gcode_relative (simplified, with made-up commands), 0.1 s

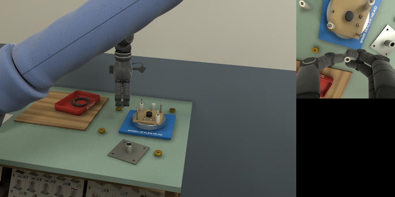R 446 -611 98, -4 1 -100, -99 12 4, 1, tips 0 -14 158, 15 10 160, -15 10 160. Base. Camera -600 -508 620, 89 -17 -43, -17 -98 4

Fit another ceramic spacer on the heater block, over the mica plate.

G91 G1 X-10.5 Y-13.8 Z8.2 A0.1 B-0.1 C4.4 S0.0
